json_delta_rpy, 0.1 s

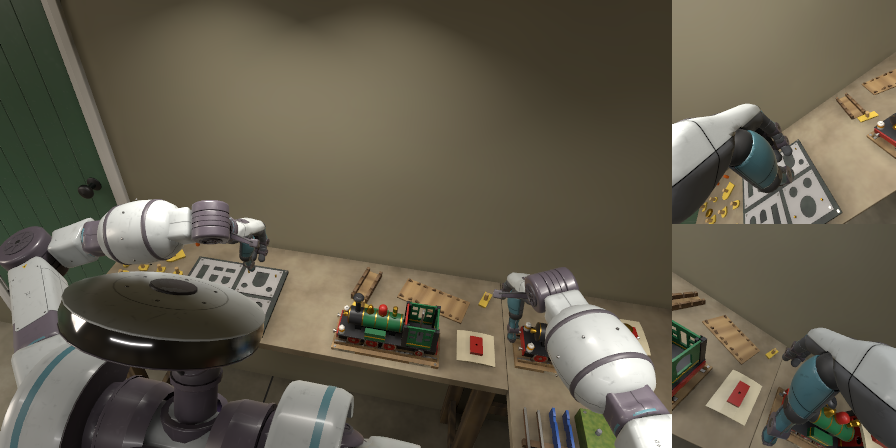R 622 -568 183, 0 -1 -100, 100 0 0, 113, tips 21 -8 153, 34 125 155, 10 124 155. L 604 105 250, 1 -1 -100, -100 8 -1, 17, tips 21 -39 153, 33 -77 154, 9 -77 155. Base. Camera -212 -284 1115, 75 15 -64, 21 -98 1

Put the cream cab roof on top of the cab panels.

{"right": {"position": {"x": 1.4, "y": 8.6, "z": -7.6}, "grip": 0.94}, "left": {"position": {"x": -1.8, "y": 11.2, "z": 0.7}, "rotation": {"roll": 0.1, "pitch": 0.0, "yaw": 1.0}}}
